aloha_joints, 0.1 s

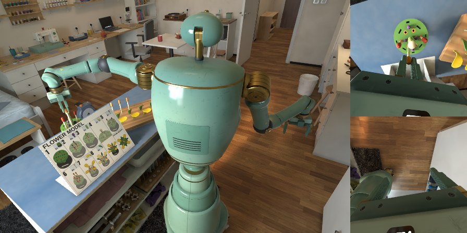R joints 26 11 48 85 39 -134 -2, 350 -558 43, 0 -1 -100, 0 -100 1, 110. L joints 96 64 95 66 -62 -103 -49, -15 752 260, 0 0 -100, 75 -66 0, 13. Torso joints 378. Base. Camera -783 -187 876, 78 27 -57, 29 -95 -5
[1.677, 1.121, 1.656, 1.159, -1.078, -1.795, -0.861, 0.12, 0.445, 0.186, 0.838, 1.486, 0.689, -2.331, -0.027, 1.00, 0.378, 0.000, 0.000, 0.000]

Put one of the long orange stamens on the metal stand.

[1.675, 1.121, 1.657, 1.164, -1.076, -1.791, -0.869, 0.00, 0.445, 0.186, 0.838, 1.485, 0.688, -2.330, -0.027, 1.00, 0.378, 0.000, 0.000, 0.000]
